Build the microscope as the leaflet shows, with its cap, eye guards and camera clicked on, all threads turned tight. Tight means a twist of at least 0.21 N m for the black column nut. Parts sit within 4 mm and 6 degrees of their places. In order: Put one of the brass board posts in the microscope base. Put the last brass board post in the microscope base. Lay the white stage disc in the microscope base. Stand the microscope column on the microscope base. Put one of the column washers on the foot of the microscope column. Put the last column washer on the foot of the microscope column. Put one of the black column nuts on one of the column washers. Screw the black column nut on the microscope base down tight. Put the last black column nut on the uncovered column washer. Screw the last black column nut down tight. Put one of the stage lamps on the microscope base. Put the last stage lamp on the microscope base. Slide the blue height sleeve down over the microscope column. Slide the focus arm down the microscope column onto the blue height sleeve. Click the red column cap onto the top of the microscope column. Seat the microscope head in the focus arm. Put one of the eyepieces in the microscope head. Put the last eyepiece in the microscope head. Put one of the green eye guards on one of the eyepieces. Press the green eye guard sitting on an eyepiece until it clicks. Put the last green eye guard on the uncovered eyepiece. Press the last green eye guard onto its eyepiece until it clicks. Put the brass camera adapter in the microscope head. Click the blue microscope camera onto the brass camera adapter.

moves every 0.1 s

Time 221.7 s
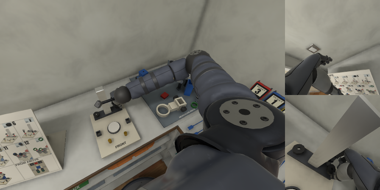C551 R467651357498600500456500590004t500533625i530560626m507545569r490542562l478541556e554577352 L383553298500600500564500423096t515512623i521394624m504394625r487393622l472396602e375539210 E460550

Rt515511498i492487495
Rt515512497i492486494
Rt515514496
Rt515516495i493485493
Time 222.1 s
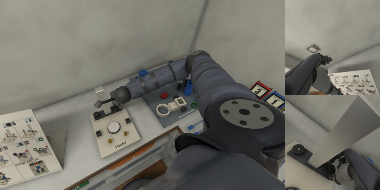C551 R467651357498600500456499590011t505529625i525563626m507545569r490542562l478541556e555577352 L383553298500600500564500423096t515512623i521394624m504394625r487393622l472396602e375539209 E460550

hold
Rt513518494i494483494
Rt512520494
hold
